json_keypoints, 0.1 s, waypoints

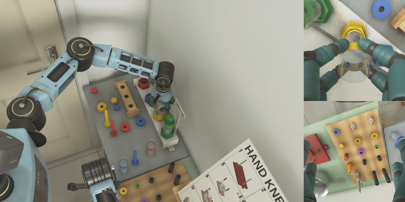R 284 29 282, 0 0 -100, 0 100 0, 112, tips 19 -66 131, 19 66 131, -19 66 131, -19 -66 131. L 513 430 143, 0 0 -100, -81 58 0, 10, tips 20 12 131, 19 -14 130, -19 -14 131, -19 14 130. Base. Camera 359 -248 1308, 9 51 -85, 100 -8 5
{"right": {"points": [284.3, 28.9, 401.9, 284.0, -37.2, 282.0, 284.1, 94.5, 281.8], "thumb": [18.6, -65.9, 131.2], "index": [18.6, 65.7, 131.2], "middle": [-18.6, 65.7, 131.2], "ring": [-18.6, -65.7, 131.2]}, "left": {"points": [512.4, 430.4, 262.7, 500.6, 439.0, 142.7, 525.1, 421.4, 142.8], "thumb": [19.7, 11.9, 130.6], "index": [18.6, -14.4, 130.3], "middle": [-18.6, -13.7, 130.7], "ring": [-18.6, 14.4, 130.5]}, "base": [0.0, 0.0, 0.000]}

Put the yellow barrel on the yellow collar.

{"right": {"points": [283.7, 28.6, 401.6, 283.6, -37.3, 281.7, 283.6, 94.4, 281.6]}, "left": {"points": [511.6, 429.5, 256.6, 504.2, 435.7, 136.6, 520.4, 424.0, 136.6], "thumb": [18.8, 3.2, 127.2], "index": [18.6, -2.6, 125.7], "middle": [-18.6, 0.2, 125.1], "ring": [-18.6, 2.3, 125.4]}, "base": [-0.2, -0.6, 0.000]}
